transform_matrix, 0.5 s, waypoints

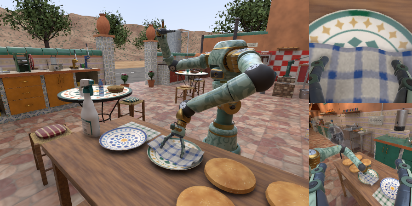R 367 -91 1307, -8 99 -7, 100 8 2, 83, tips 0 -50 96, 0 49 97. L 405 376 831, 42 39 -82, 69 -73 0, 80, tips 0 46 97, 0 -45 97. Camera 509 889 1167, -8 -96 -28, -100 8 0
right matrix: -0.021 0.997 -0.079 0.367 0.070 0.080 0.994 -0.091 0.997 0.015 -0.072 1.307; gripper: 0.083; thumb: 0.000 -0.050 0.096; index: 0.000 0.049 0.097
left matrix: 0.596 0.685 0.419 0.405 0.561 -0.728 0.393 0.376 0.574 0.000 -0.819 0.831; gripper: 0.080; thumb: 0.000 0.046 0.097; index: 0.000 -0.045 0.097

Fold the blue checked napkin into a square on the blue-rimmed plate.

right matrix: -0.021 0.997 -0.079 0.367 0.071 0.080 0.994 -0.091 0.997 0.016 -0.072 1.307
left matrix: 0.593 0.689 0.417 0.406 0.564 -0.725 0.395 0.376 0.575 0.001 -0.818 0.813; index: 0.000 -0.046 0.097
